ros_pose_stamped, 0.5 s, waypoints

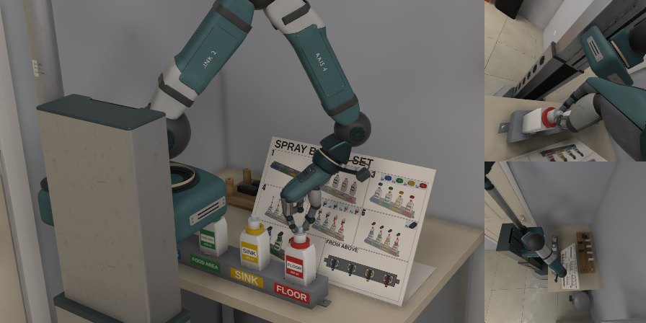R 242 -203 171, 6 9 -99, -78 62 1, 3, tips 15 33 124, 16 57 126, 7 45 64. Base. Camera -944 -948 889, 74 56 -38, 59 -81 -4
pose: {position: {x: 0.2415, y: -0.2033, z: 0.1715}, orientation: {x: -0.433, y: 0.900, z: 0.026, w: 0.045}}
gripper: {position: 0.0027}
thumb: {thumb_x: 0.0154, thumb_y: 0.0332, thumb_z: 0.1239}
index: {index_x: 0.0159, index_y: 0.0572, index_z: 0.1256}
middle: {middle_x: 0.0068, middle_y: 0.0446, middle_z: 0.0635}
base: {forward: 0.0000, left: 0.0000, turn_left: 0.000}

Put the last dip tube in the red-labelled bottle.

pose: {position: {x: 0.2414, y: -0.2035, z: 0.1716}, orientation: {x: -0.434, y: 0.899, z: 0.026, w: 0.044}}
gripper: {position: 0.0095}
thumb: {thumb_x: 0.0154, thumb_y: 0.0292, thumb_z: 0.1239}
index: {index_x: 0.0150, index_y: 0.0640, index_z: 0.1255}
middle: {middle_x: 0.0068, middle_y: 0.0446, middle_z: 0.0655}
base: {forward: 0.0002, left: 0.0000, turn_left: 0.000}
